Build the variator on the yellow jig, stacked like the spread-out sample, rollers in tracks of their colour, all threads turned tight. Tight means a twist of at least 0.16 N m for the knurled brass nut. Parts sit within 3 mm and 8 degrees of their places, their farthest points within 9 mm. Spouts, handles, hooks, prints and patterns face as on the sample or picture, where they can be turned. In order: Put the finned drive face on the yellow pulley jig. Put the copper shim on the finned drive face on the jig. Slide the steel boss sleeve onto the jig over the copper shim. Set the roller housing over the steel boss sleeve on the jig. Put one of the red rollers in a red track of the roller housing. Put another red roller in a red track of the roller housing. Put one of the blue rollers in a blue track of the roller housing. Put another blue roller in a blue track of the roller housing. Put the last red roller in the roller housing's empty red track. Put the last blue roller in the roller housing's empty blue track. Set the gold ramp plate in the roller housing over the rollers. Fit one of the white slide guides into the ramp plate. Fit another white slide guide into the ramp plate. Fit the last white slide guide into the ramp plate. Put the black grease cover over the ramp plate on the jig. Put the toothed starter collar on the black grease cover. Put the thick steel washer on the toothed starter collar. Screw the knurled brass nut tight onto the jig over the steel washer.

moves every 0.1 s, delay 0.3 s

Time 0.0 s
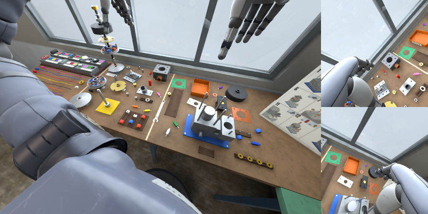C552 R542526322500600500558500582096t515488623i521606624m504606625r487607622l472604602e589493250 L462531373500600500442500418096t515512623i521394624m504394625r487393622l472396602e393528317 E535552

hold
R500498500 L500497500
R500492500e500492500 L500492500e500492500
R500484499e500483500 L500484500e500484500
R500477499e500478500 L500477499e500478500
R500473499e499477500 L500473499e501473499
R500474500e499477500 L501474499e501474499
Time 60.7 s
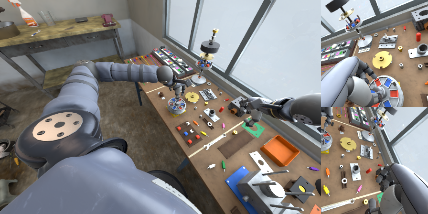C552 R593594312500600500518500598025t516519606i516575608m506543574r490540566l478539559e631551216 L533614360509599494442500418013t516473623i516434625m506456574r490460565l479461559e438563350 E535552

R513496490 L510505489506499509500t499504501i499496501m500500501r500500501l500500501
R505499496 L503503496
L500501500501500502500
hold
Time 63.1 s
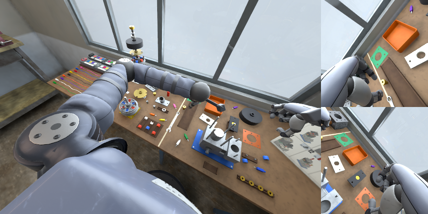C552 R607589302500600500518500598025t516519606i516575608m506543574r490540566l478539559e632550203 L545616349482598512445500416015t515474624i515432625m506456575r490460566l478461560e463564352 E535552

B464499532
R495496496 L496497497 B452498542
R495496497 B444498547
B441497548
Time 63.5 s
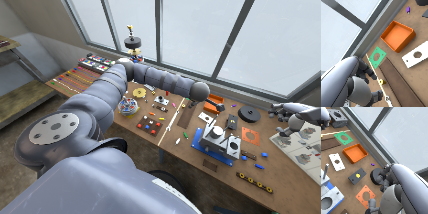C552 R606590302499600500518501598025t516519606i516575608m506543574r490540566l478539559e629550202 L544617349482598511445499416015t515474624i515432625m506456575r490460566l478461560e458564348 E535552

L500500499 B443498547
B450498541
B461499532
L502501501 B474499522
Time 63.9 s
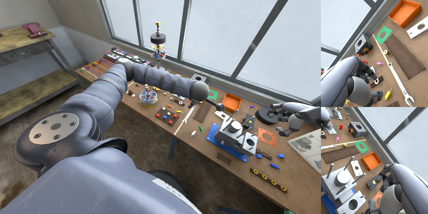C552 R607588303500600500518500598025t516519606i516575608m506543574r490540566l478539559e632550204 L544616350483598512445500417015t515474624i515432625m506456575r490460566l478461560e463564352 E535552

R503502502 L503502502 B489500509
R504502501 L504502502
hold
R501501501
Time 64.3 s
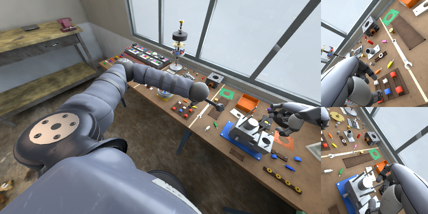C552 R607588303500600500518500598025t516519606i516575608m506543574r490540566l478539559e633550205 L544616350483598512445501417015t515474624i515432625m506456575r490460566l478461560e464564352 E535552

hold
hold
hold
hold
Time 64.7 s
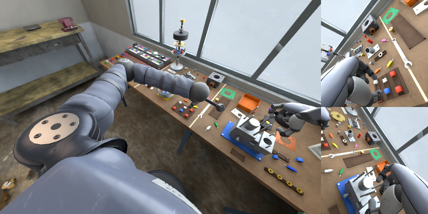C552 R607589302500600500518500598025t516519606i516575608m506543574r490540566l478539559e631550203 L544617349482598512445500416015t515474624i515432625m506456575r490460566l478461560e462564351 E535552

L500503500
L499507500
L499520500
L499534500
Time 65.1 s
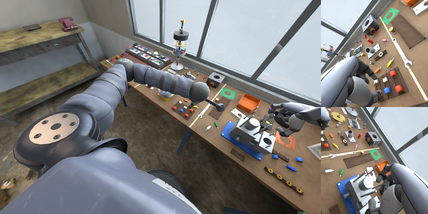C552 R607589302500600500518500598025t516519606i516575608m506543574r490540566l478539559e632550203 L544616349482598512445500417015t515474624i515432625m506456575r490460566l478461560e463564351 E535552

L500541500
L500539500e503517495
L500529499e502511497
L499518499
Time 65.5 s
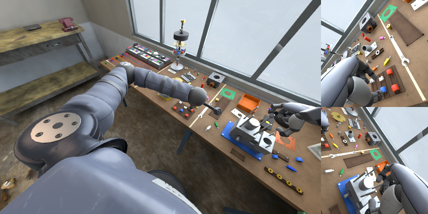C552 R607589302500600500518500598025t516519606i516575608m506543574r490540566l478539559e632550203 L544627349482598512445500416015t515474624i515432625m506456575r490460566l478461560e463571350 E535552

L500508500
hold
hold
hold
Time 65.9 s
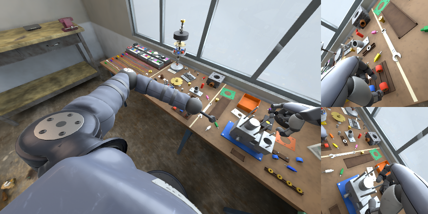C552 R607589302500600500518500598025t516519606i516575608m506543574r490540566l478539559e632550203 L544637349482598512445500417015t515474624i515432625m506456575r490460566l478461560e463574349 E535552

L499505499
L499510499499499500500
L499512499
L500509500500500500500
L500505499
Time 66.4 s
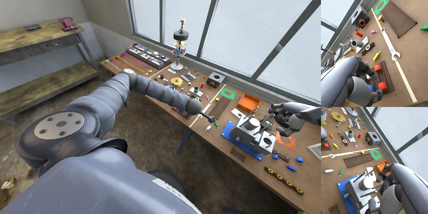C552 R607589302500600500518500598025t516519606i516575608m506543574r490540566l478539559e632550204 L544639349483598512445500416015t515474624i515432625m506456575r490460566l478461560e463575349 E535552

hold
L500500500
hold
hold
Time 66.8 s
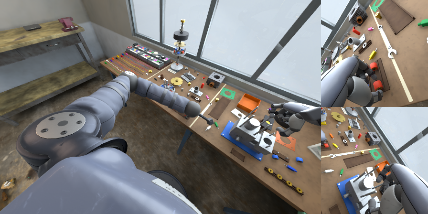C552 R607589302500600500518500598025t516519606i516575608m506543574r490540566l478539559e632550203 L544643349482598511445500416015t515474624i515432625m506456575r490460566l478461560e464577348 E535552

hold
Lt500495500i500505500
hold
Li500505500
Lt500496500i500505500
Li500505500
Lt500496500i500505500
